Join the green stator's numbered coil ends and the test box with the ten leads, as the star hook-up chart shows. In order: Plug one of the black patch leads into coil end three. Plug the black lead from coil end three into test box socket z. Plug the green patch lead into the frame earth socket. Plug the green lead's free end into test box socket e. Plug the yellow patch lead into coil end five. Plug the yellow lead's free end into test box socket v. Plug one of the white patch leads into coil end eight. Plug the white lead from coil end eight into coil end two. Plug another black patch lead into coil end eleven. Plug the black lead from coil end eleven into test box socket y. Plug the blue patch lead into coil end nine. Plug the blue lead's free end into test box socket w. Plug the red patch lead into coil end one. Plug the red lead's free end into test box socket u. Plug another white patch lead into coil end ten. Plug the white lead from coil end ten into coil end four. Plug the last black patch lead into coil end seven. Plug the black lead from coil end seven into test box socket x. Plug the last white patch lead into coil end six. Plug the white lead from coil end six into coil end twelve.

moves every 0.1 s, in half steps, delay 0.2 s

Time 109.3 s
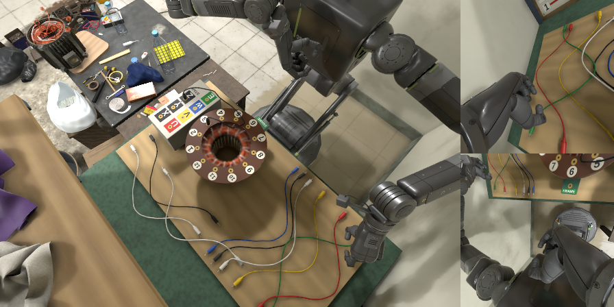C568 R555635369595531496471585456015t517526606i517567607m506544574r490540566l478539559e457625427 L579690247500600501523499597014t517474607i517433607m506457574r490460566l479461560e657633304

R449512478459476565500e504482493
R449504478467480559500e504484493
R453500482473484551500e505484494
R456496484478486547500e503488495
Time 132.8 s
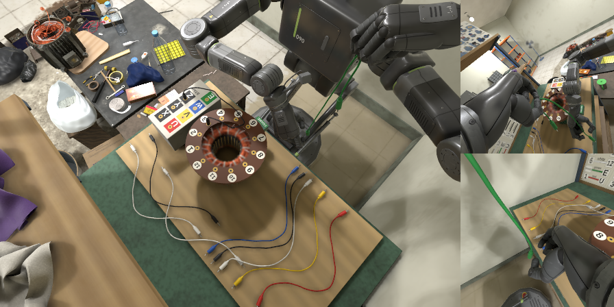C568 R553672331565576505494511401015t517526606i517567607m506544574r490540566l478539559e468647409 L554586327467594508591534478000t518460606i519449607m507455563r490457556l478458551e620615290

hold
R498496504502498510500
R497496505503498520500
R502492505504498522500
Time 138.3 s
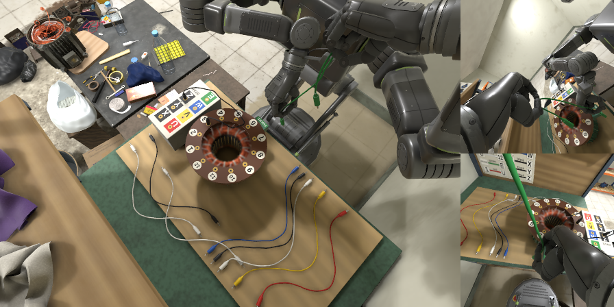C568 R537655339533590472414516451000t516540605i520549607m507545563r490543556l478542551e473614401 L538581324459591508559533427000t518460606i519449607m507455563r490457556l478458551e596615291

hold
hold
hold
hold
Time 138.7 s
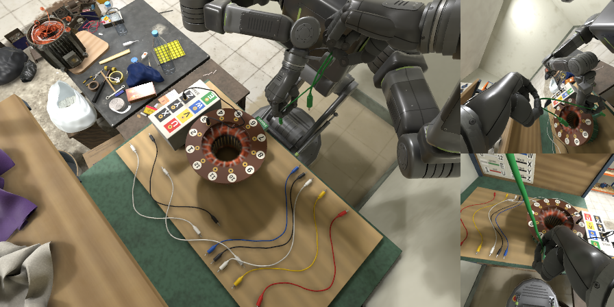C568 R537654339533590472414516451000t516541605i520550608m507545563r490543556l478542551e473614401 L538581325459591508560533427000t518460606i519449607m507455563r490457556l478458551e596615291

hold
hold
hold
hold
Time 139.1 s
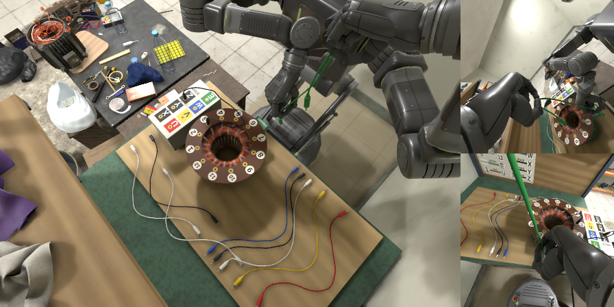C568 R537655339533590472414516451000t516541605i520550608m507545563r490543556l478542551e473614401 L538581325459591508560533427000t518460606i519449607m507455563r490457556l478458551e596615291

hold
hold
hold
hold
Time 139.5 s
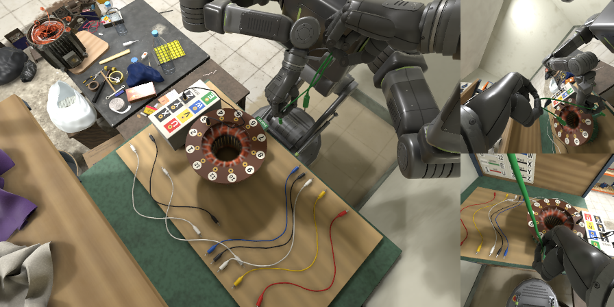C568 R537655339533590472414516451000t516541605i520550608m507545563r490543556l478542551e473614401 L538581325459591508560533427000t518460606i519449607m507455563r490457556l478458551e596615291

hold
hold
hold
hold
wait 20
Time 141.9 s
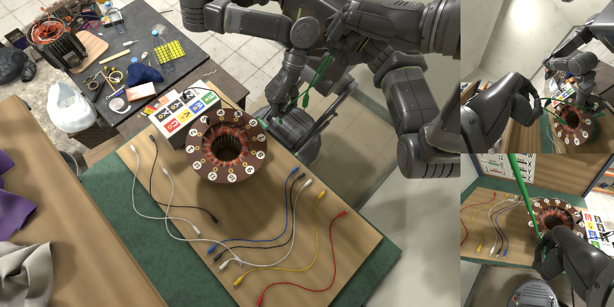C568 R537655339533590472414516451000t516541605i520550608m507545563r490543556l478542551e473614401 L538581325459591508560533427000t518460606i519449607m507455563r490457556l478458551e596615291

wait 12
R509498491497492505500
R519498481497484510500
R525498475496480512500
R526498473496480512500 L501498503
R525498475496478512500
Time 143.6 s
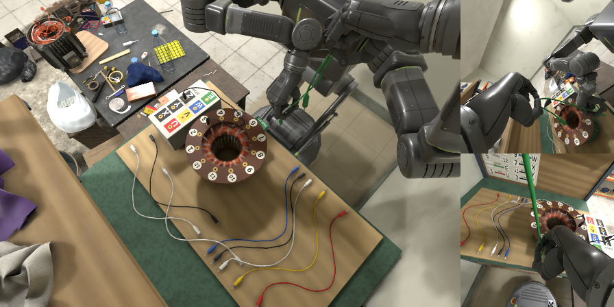C568 R538655337531591473417513446000t516541605i520550608m507545563r490543556l478542551e475613400 L538581325459591508560533427000t518460606i519449607m507455563r490457556l478458551e596615291

R525496475496478512500
R526496475496478512500e524480483
R524496476496482512500e523464490
R515498488496488507500t503509495i502492493m500500502r500499502l500499501e515470497
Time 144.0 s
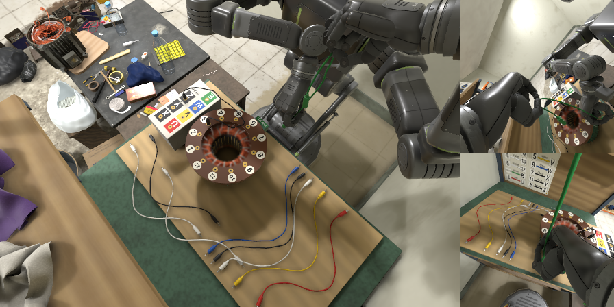C568 R543655331528593476425505434000t516541605i520550608m507545563r490543556l478542551e479612396 L538581325459591508560533427000t518460606i519449607m507455563r490457556l478458551e596615291

R506498497t501497499i499506498m500499506r500499503l501498505
Rt501487502i498517500m500499510r500498508l500499506
Rt501487501i498517501r500498507l501498507
Rt500489502
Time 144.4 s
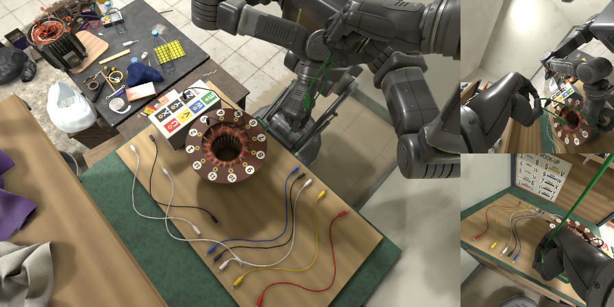C568 R547655328525594476431500427000t517540604i519553606m507544567r490542559l478540553e482607395 L538581325459591508560533427000t518460606i519449607m507455563r490457556l478458551e596615291

Rt500495500m500500503r500500502l501499503
Rr500500502
hold
hold
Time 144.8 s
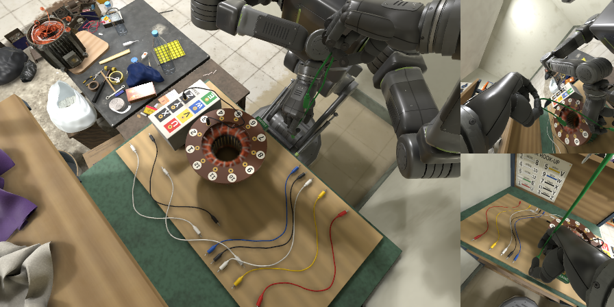C568 R547655328525594476431500428013t517527606i517567608m507544573r490540565l479539559e482607395 L538581325459591508560533427000t518460606i519449607m507455563r490457556l478458551e596615291

hold
hold
R497498505
R488498514e493486512
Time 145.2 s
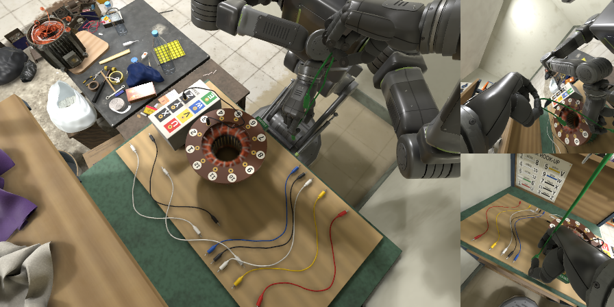C568 R547655328525594476431500428014t517526606i517568608m507543575r490540566l479539560e482607395 L538581325459591508560533427000t518460606i519449607m507455563r490457556l478458551e596615291

R479498523e481484524
R473502529
R474512532
R481526528
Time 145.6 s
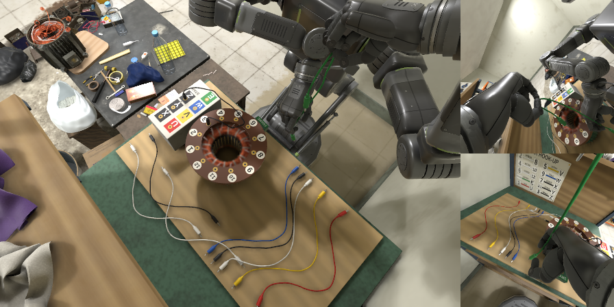C568 R545655330525594476431500428014t517526606i517568608m507543575r490540566l479539560e480605397 L538581324459591508560533427000t518460606i519449607m507455563r490457556l478458551e596615291

R487536525
R492542523
R493540521
R495524513
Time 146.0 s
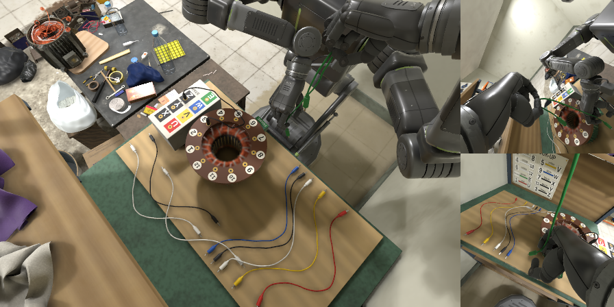C568 R540659335525594476431500427014t517526606i517568608m507543575r490540566l479539560e476607401 L538581325459591508560533427000t518460606i519449607m507455563r490457556l478458551e596615291

hold
R500498504
hold
hold
